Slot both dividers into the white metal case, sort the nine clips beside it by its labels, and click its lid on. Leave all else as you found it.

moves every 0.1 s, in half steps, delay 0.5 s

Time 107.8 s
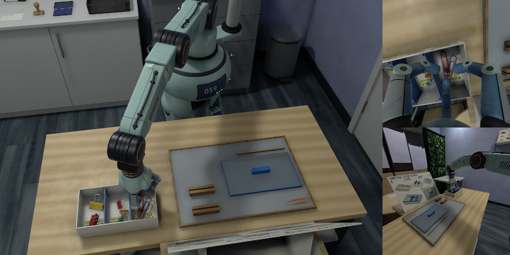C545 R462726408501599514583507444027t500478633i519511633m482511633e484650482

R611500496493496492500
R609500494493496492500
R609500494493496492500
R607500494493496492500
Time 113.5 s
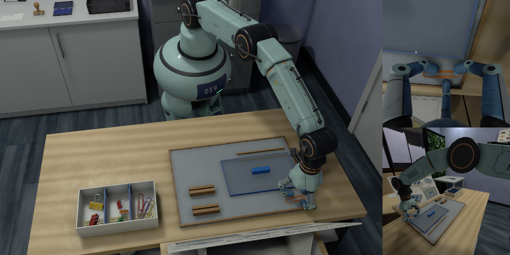C545 R583741414500600500597500474031t500477632i520512632m480512632e548649488

Rt500501499i499503500
hold
hold
R496476501499506498500
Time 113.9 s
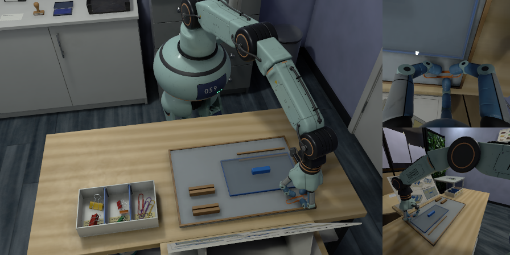C545 R583741414500600499597500474021t500482632i515507632m483510632e548649489

R493444501497512497500
R486414499495520494500t500502499i497501499m506495496
R473404500492528494500t500503499i496498498m507496496
R448420495492534494500t500504499i495498498m508496496
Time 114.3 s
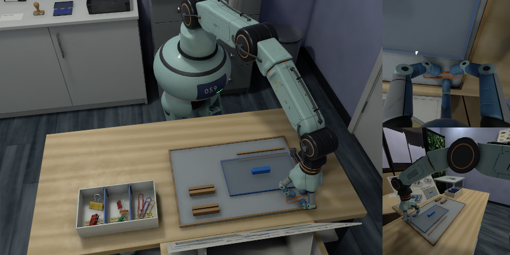C545 R583741414500600499597500475021t500481631i516507631m482510631e548649489

R423450491491536492500i494497497m509495495
R404476488491534492500
R394490489492532494500t500503498i496500498m509494494
R392500489492530494500
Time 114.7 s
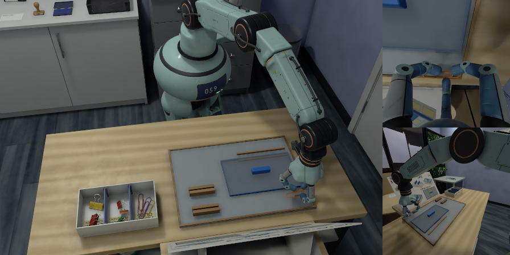C545 R581730414502600497594497466021t500482631i515508631m482510633e546639491

R390500487491530492500i497502499
R390500487489532494500
R387500487490532495500
R389500488492532494500
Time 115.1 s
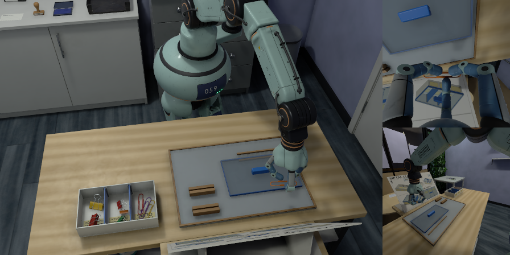C545 R566718412506599488582488444018t500483631i513505630m482511633e536621495

R390500487492532494500
R392502486489532494500i497503500m509493494
R392500486489530494500
R390500487492530494500i497500499m509494495
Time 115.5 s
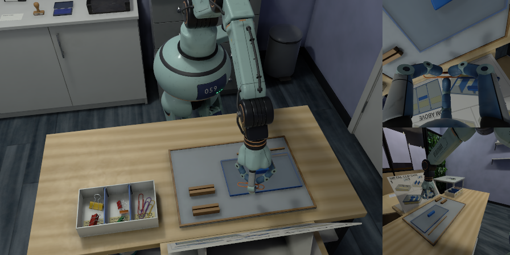C545 R542718409508598480566480428018t500484631i513505630m482511633e524614497

R389500486492532494500
R393502487490532495500
R393502487489532494500
R393504487489532494500
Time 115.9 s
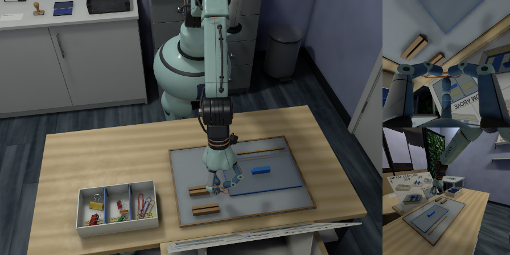C545 R518718406507596471545471416018t500484631i513506630m482511633e513611497

R393508487490532495500
R400512486490530495500
R413512489492524494500
R449508494495514497500
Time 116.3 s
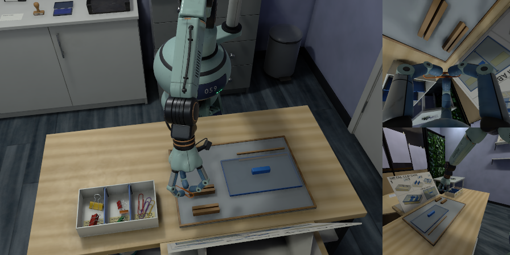C545 R493718403504593464523464410017t500484631i512505630m482511634e502611497

hold
R500500500t500504499i497499499m509494494
Rt500505498m506493495
R500506500t500506498
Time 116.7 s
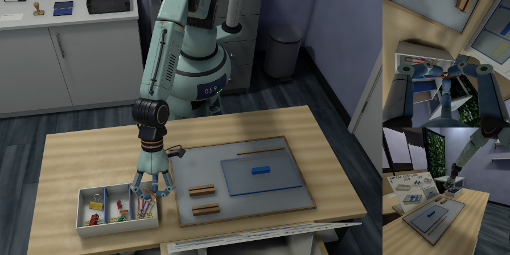C545 R470719400499590457499457410017t500484630i512505630m482511634e492614496

R500530497t500507497m503492497
R500552494500502500500
R500556494
R500546497t500505497m503495497
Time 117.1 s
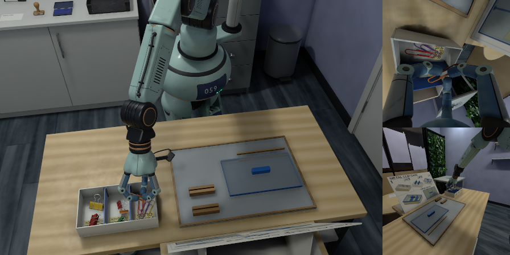C545 R464720399498589454493454411014t500483631i510505629m486511633e489615496

R499526498t500501499m501497499
R500508500t500498500i501501500m499500499
Rt500496500i503502500m497501499
Rt500495500i505503500m496503499
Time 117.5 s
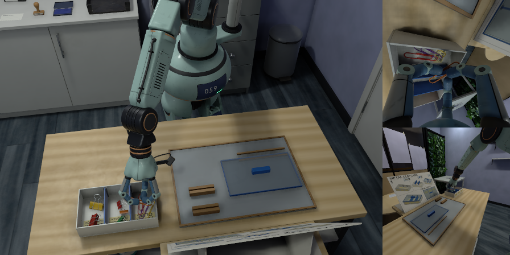C545 R463726399498589455493455411013t500483633i508504628m487511633e489619493

Ri506504502m496501500
Ri506504503
Ri505503503m498498501
hold
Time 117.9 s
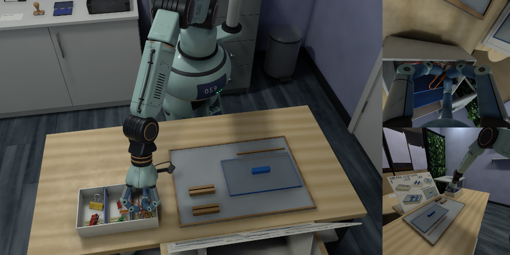C545 R463733398497589455492455411013t500483633i508505628m487511633e488623491

Ri503501502
Rt500501500
hold
hold
